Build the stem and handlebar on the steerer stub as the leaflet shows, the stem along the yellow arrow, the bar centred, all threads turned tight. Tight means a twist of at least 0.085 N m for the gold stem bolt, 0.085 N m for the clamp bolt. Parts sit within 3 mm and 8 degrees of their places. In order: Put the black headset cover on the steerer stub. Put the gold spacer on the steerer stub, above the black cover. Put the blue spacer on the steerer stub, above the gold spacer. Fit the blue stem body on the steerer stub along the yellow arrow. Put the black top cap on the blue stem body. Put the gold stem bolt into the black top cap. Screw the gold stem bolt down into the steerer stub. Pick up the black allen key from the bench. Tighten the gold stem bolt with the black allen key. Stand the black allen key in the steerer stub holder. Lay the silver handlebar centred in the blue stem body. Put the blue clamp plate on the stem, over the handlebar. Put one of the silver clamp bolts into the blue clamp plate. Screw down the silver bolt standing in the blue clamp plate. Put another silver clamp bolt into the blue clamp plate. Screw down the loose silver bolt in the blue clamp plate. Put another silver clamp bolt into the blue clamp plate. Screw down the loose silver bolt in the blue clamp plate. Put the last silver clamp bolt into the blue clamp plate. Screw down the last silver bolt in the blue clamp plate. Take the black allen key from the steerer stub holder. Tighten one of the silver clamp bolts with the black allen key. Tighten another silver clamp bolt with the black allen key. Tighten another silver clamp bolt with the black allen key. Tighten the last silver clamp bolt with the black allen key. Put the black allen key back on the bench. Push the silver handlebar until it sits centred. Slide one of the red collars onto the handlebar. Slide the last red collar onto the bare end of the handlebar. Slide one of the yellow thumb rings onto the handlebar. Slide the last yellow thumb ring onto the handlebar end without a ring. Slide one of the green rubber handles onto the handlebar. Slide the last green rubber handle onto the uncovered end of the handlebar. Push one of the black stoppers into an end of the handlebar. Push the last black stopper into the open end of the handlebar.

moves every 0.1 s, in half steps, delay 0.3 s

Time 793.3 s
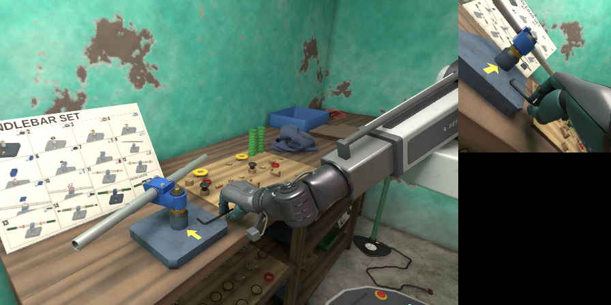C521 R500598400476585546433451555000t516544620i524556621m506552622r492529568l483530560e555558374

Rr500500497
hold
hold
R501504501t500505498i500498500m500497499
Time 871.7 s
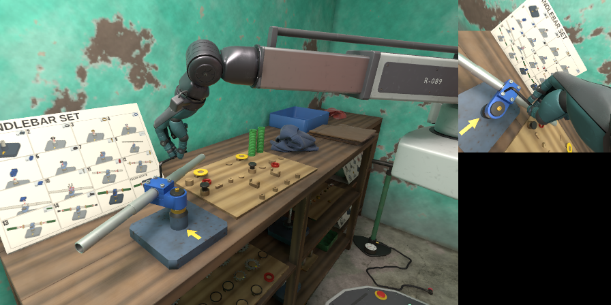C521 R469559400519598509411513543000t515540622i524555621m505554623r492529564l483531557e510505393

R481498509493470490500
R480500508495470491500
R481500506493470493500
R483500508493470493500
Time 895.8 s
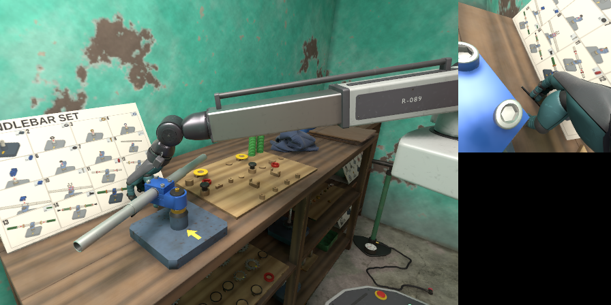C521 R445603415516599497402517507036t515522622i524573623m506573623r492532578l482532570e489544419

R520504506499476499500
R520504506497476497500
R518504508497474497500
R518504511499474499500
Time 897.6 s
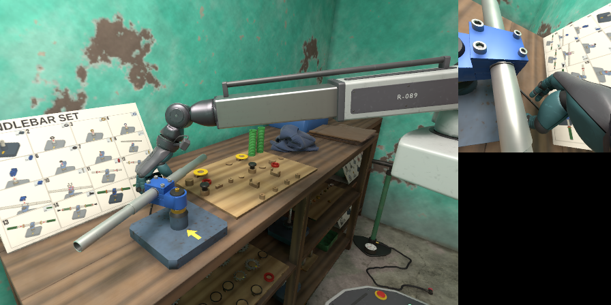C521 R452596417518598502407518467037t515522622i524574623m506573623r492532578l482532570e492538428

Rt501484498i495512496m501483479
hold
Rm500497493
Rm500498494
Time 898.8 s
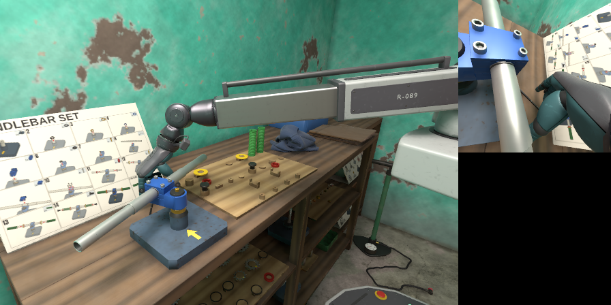C521 R452596417518598502407518467048t515501622i515593622m506536587r492532578l482532570e492538428

Rt501509493i501490492
Rt502509495i502490497
Rt501510496i501491499
Rt501511497i501490499
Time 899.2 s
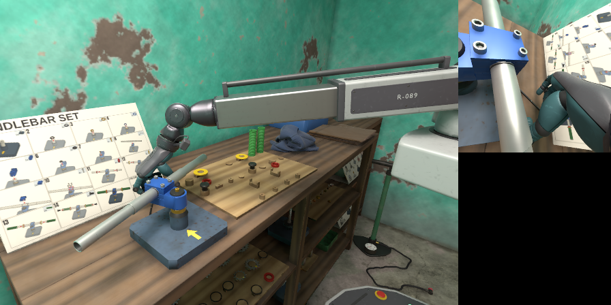C521 R452596417518598502407518467028t515514609i516579607m506536587r492532578l482532570e492538428

Rt501510499i501495500
Rt501504500i501495500
Rt500499500
Rt500499500i500497499
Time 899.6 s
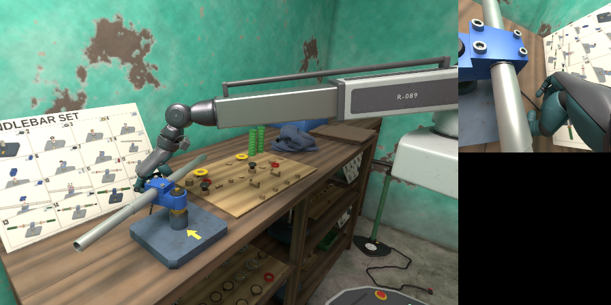C521 R452596417518598502407518467010t517527604i518567605m506536587r492532578l482532570e492538428

Rt500501500
Rt500504500
Rt500502499i500497499m500500499r500499499
Rt500501500i500499500m501500500r500499500
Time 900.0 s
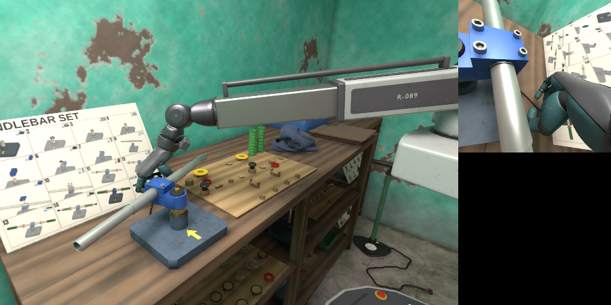C521 R452596417518598502407518467006t518529604i518564605m506536587r492532578l482532570e492538428

R497502506497504503500t500500499
R490508510493510507500t500501500i500501500m500500501
R483514511487516509500i500501500
R478518515485520511500
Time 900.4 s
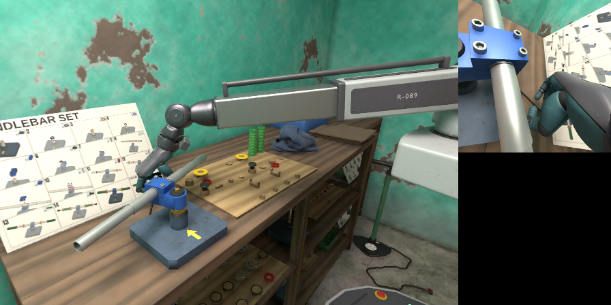C521 R452596417518598501407517467003t518531604i518562604m506536586r492531578l482532570e492538428

R478522515487520512500
R484522512488516511500
R490522507493510507500
R496526504
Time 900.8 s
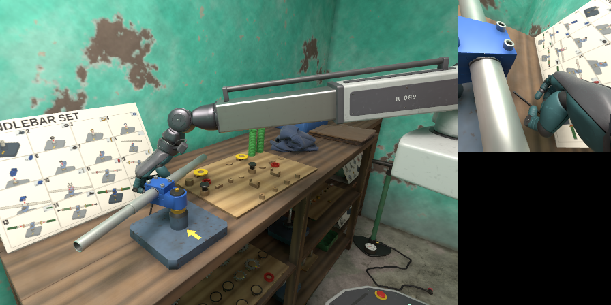C521 R447600419511599491403508478002t518532604i518563605m506536587r492531578l482532570e493544432

R500522503
R501510501
hold
hold
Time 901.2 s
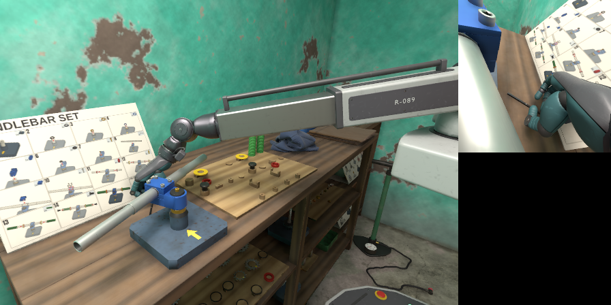C521 R445606420506599486401504484002t518532604i518563605m506536587r492531578l482532570e494549433

R500498503
hold
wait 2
R500498503
hold
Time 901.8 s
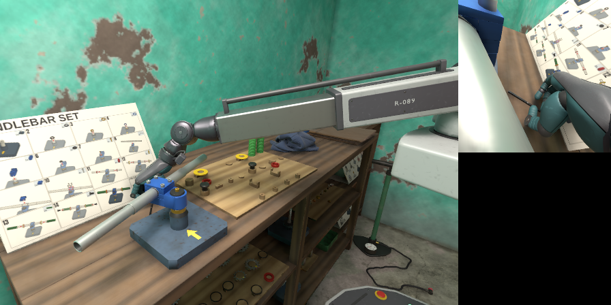C521 R445606420506599486401504484002t518532604i518563605m506536587r492531578l482532570e494550433

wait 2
R501504501
R501510501
R500514503
R500512503
R501506501
R501502501
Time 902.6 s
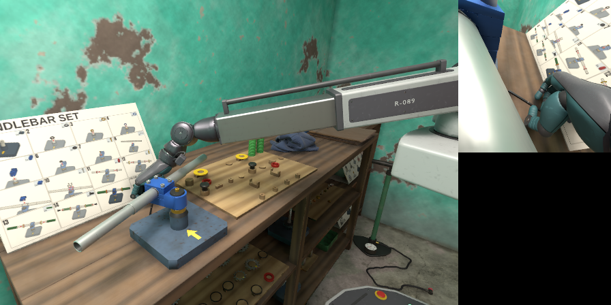C521 R445608420506599486401504484002t518532604i518563605m506536587r492531578l482532570e494551433

hold
hold
hold
R500500503t500501500i500499500
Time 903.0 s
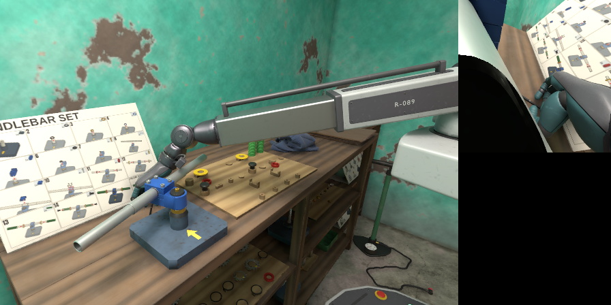C521 R445609420506599486401504484002t518532604i518563605m506536587r492531578l482532570e494552433

Rt500505500i501495499
hold
R501500501i500496499
Rt500502500i500496499
Ri500496499
Rt500502500i501496499
Rt500503500i501496499
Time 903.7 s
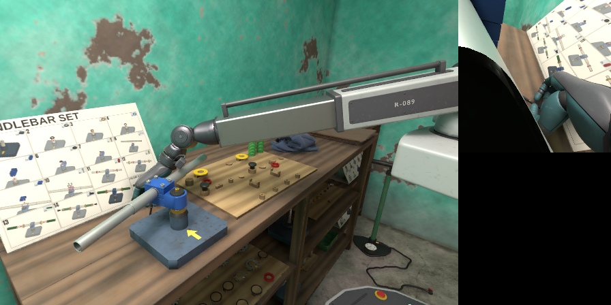C521 R445609420506599486401504484000t518537604i519558603m506536587r492531578l482532570e494552433

Rt500503500
Rt500502500
Rt500500499m500500499r500500499
Rt500502498i500497498m500498496r500499496l501499497
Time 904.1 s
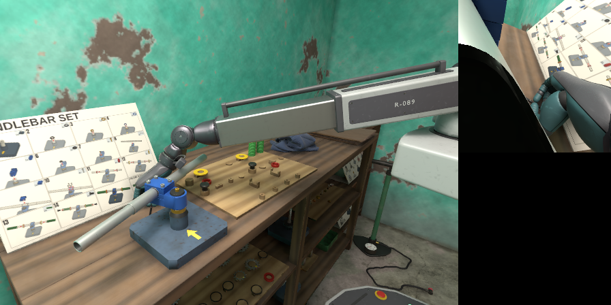C521 R445609420506599486401504484000t517539604i520554603m506536587r492531578l482532570e494552433

Rl502499496
Rt501504498i501496498m500498496r500499496
Rm500498496r500499496l502499496
R500494503m500498496r500499496l501499496
R500488503m501499496r500499496
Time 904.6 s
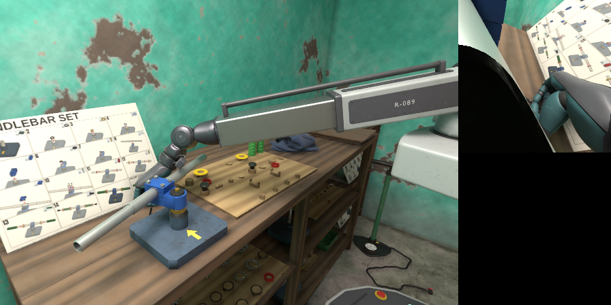C521 R445609420506599486401504484000t517539604i520553602m506534583r492530575l483531566e494552433

R501482501m501499496r500499496l501500497
R501480501t500505497m500499496r500499496
R501484501
Rm500500497r500500497l500501499
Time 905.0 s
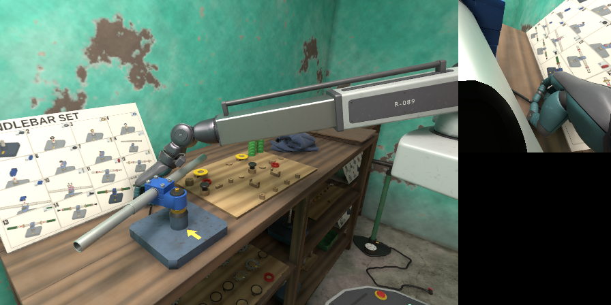C521 R445607420506599486401504484000t518539604i521552602m507532578r492529571l483530562e494551433

hold
hold
R500484503m500501498r499500497l500500499
R500470503
R500460503
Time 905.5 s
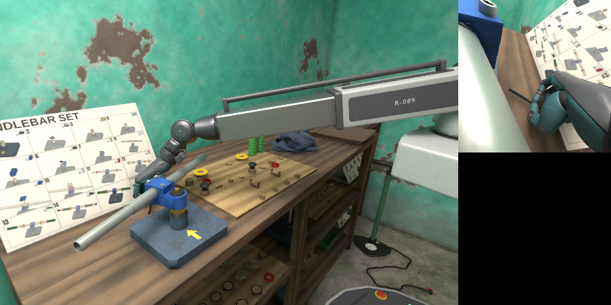C521 R445605420506599486401504484000t518539604i521552602m507532574r492529568l483531560e494549433

R501454501
R506444503500496503500
R508434503500494503500
R510430505501494501500
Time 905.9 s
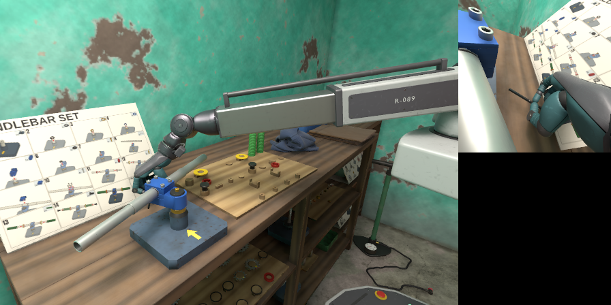C521 R445599420506599486401504484000t518539604i521552602m507533572r492528566l483531558e494542433

R510428505501492501500
R511428503503492503500
R516430502503490503500
R530440497501484501500
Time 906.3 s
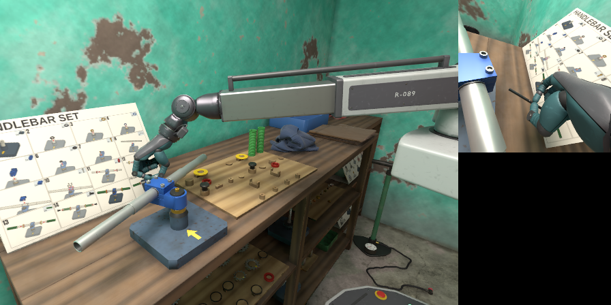C521 R447584420504599488402502479000t518539604i521552602m507533572r492528566l483531558e496529434

R546452490504478502500
R557472485504472502500
R563488479501470501500
R566496477501470501500
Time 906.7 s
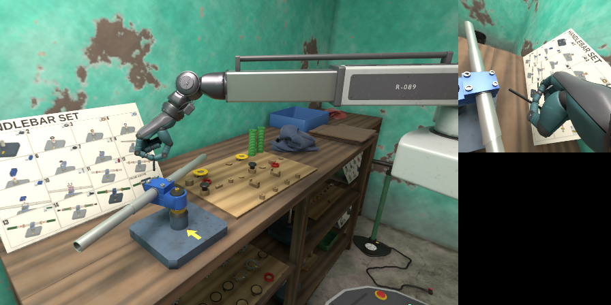C521 R452570419503599490405500470000t518539604i521552602m507533572r492528566l483531558e502518434

R566498477503468500500
R567500478503468500500
R564502478501468501500
R557506479501468501500
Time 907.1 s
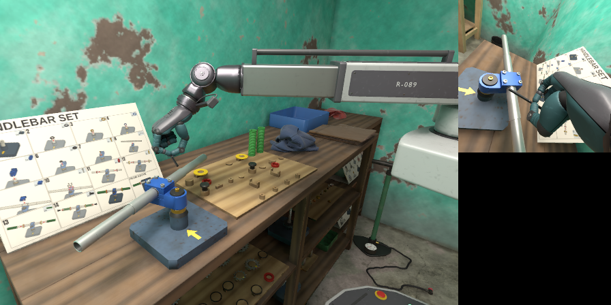C521 R466567414503600494414500449000t518539604i521552602m507533572r492528566l483531558e512516432

R549510482501470501500
R540516482500470500500
R533520483501468499500
R527520485500468500500
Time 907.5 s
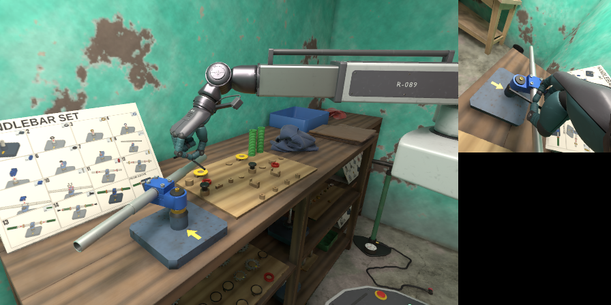C521 R479568409502600497429499430000t518539604i521552602m507533572r492528566l483531558e521517431

R523522487500470500500
R520524487500470500500
R520526487500468500500
R519526488500468500500
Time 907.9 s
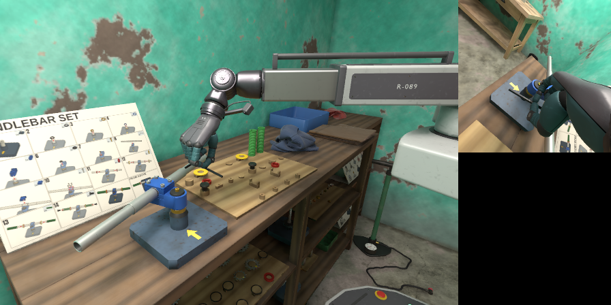C521 R486572405502600498447499415000t518539604i521552602m507533572r492528566l483531558e521521430

R517526486500470500500
R516526488500470500500
R516524488500470500500
R515526489500470500500
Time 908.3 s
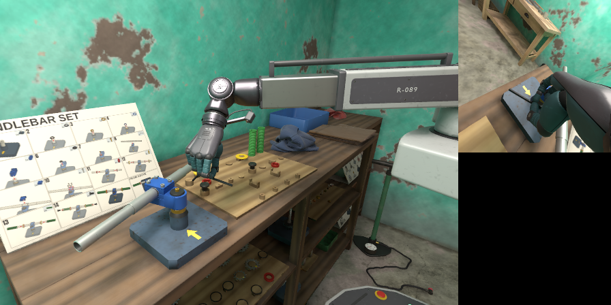C521 R490578402502600499469499405000t518539604i521552602m507533572r492528566l483531558e519526428

R510526490500468500500
R506526492499468499500
R503526492500470497500
R500526492500470497500
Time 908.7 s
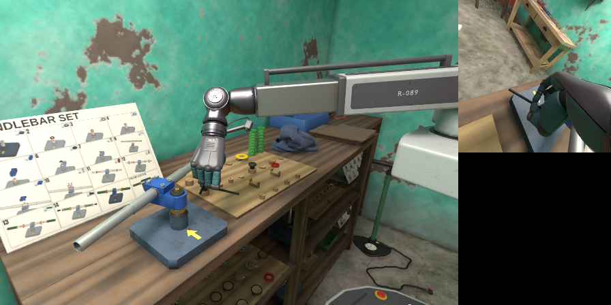C521 R493583399501600499489500401000t518539604i521552602m507533572r492528566l483531558e517530426

R497526494500470497500
R496526496500472497500
R496524496502474496500
R497524497503480494500
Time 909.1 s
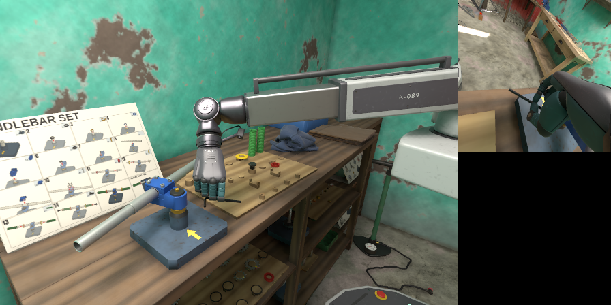C521 R494590396503600500516499401000t518539604i521552602m507533572r492528566l483531558e508537422

R499526499503488494500
R500526500504494496500
R499522501504498496500
R500512503503500497500
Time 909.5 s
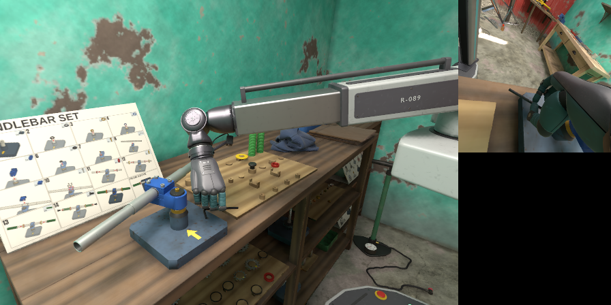C521 R493596395506600502533500405000t518539604i521552602m507533572r492528566l483531558e502542419

Rt502505497r500501498l501500501
R501500501
hold
hold
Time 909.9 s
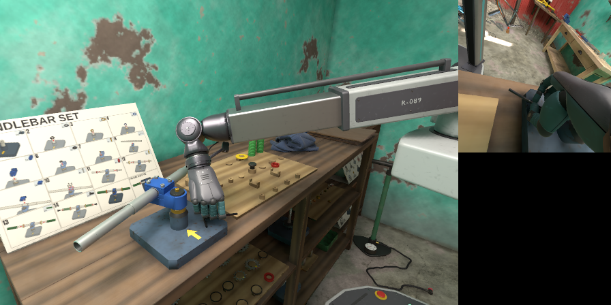C521 R493600395508600505534502406000t518539604i521552602m507533572r492528566l483531558e501544418

hold
R500506503
R500512503500502500500
hold
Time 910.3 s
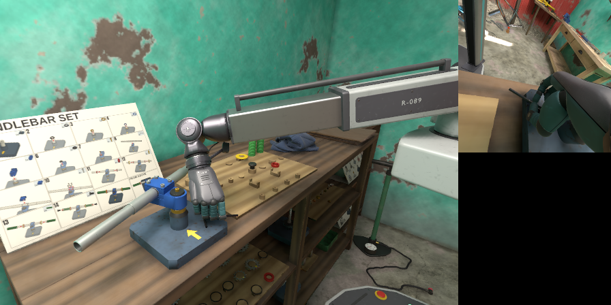C521 R493600395508600505534502406000t519539604i521552602m507533572r492529566l483531558e501545418

hold
hold
R501500501t500503498i500499499r500500499
Rt500500499i500500499r500500499l500500499
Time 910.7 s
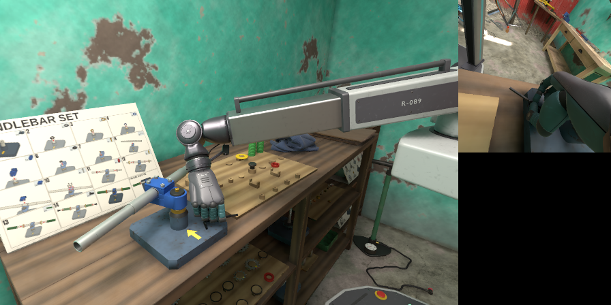C521 R493602395508600505533502406000t519539604i521552602m507533572r492529566l483531558e501546418

Rt500499500i500501500r499500500l499500500
Rr499500500l500500501
Rt500498501i500501501r500501500l501500501
Rt500498500i500502501r501500500l501500500
Rt500494502i500505502m500500501l501500501
Rt500491500i499510502m500501507r500500505l500500502
Rt498494500i498508502m500502510r499500506l500501508
Rt498495499m499502510r499500506l500500506
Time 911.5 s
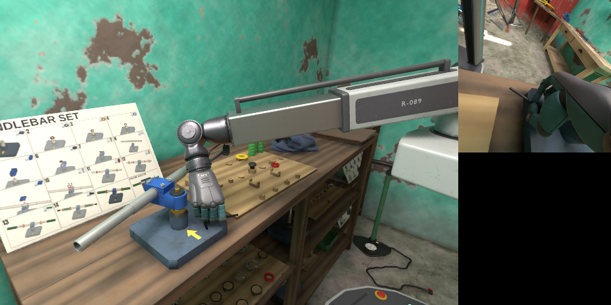C521 R493602395508600505533502406000t519537604i521554602m507533572r492529566l483531558e501546418

Rt499500500m499502507r499501503l500500505
Rt500502500i499502501m500502505r500501503l500501502
R500488503i499502501r500501503l500501502
R500468503m500501502r500501503l500501502
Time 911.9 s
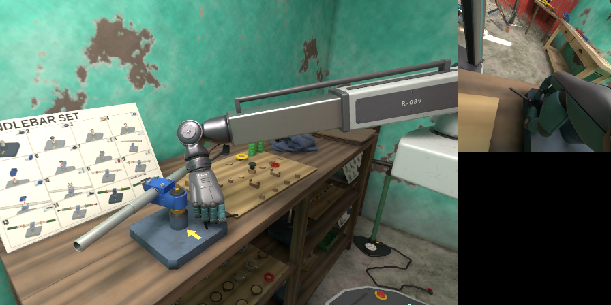C521 R493602395508600505533502406004t517529604i519562604m506535584r492529573l482531565e501546418

R504458504499510501500r500501503l500501505
R510462510498524504500
R512470513497532506500i500499500l500501502
R515478513497536506500l500500501
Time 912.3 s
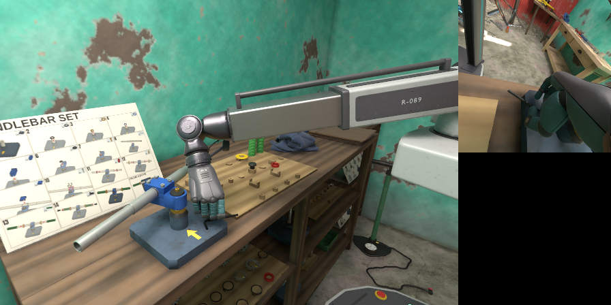C521 R493597395508600504531502405003t517532604i518564605m506536587r492531577l482532568e502541418

R517480512497536506500l500500501
R517480512498536507500
R517482512498538507500
R518484511498538507500
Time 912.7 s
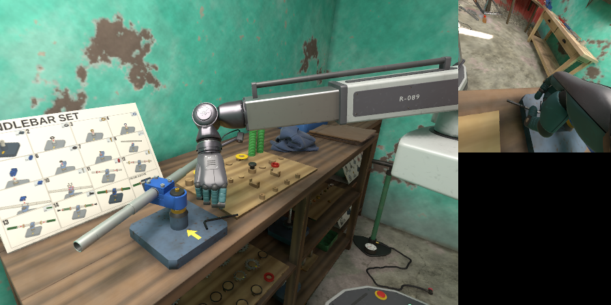C521 R496591397505600501505501400003t517532604i518563605m506536587r492531578l482532570e514536423

R520486509500536506500
R521488508500536503500
R520490506500538503500
R520490506500538503500
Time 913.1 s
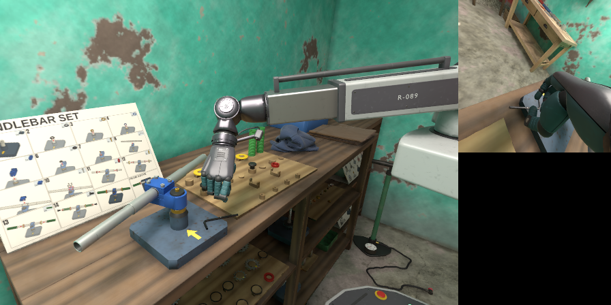C521 R500588399500600500476500403003t517532604i518563605m506536587r492531578l482532570e528533425

R522490506503536503500
R522490506503536503500
R522490506500538503500
R522492506500538503500
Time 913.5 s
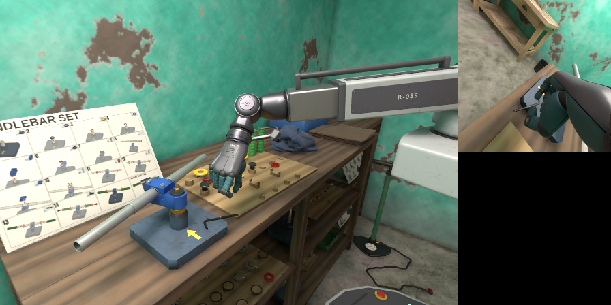C521 R504586400499600501449501414003t517532604i518563605m506536587r492531578l482532570e541531424

R520492506503534503500
R517492506501528501500
R511494503501520501500
R506496503501510501500
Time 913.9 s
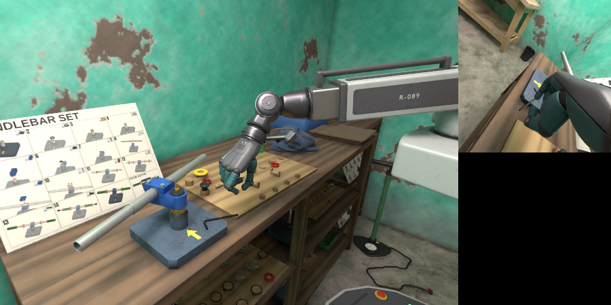C521 R508584400498600502429500429003t517532604i518563605m506536587r492531578l482532570e550530422

hold
R500500503
hold
hold
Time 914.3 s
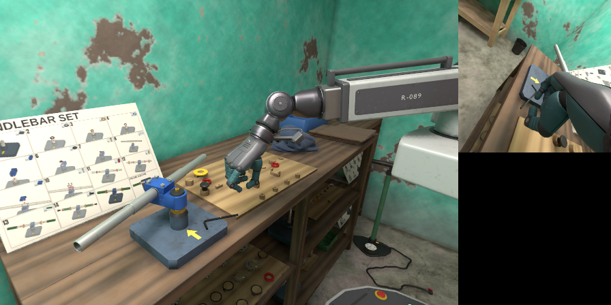C521 R510583401498600504421500439003t517532604i518563605m506536587r492531578l482532570e556529419

hold
Rt501497503i499505505m500502503
Rt501488511i499517513m499512519
Rt500472517i501530514m497539534
Rt500466514i503532508m499560531
Rt497471507i504520502m501551518
Rt498483501i505511499m502534503
Ri504505499m502515499
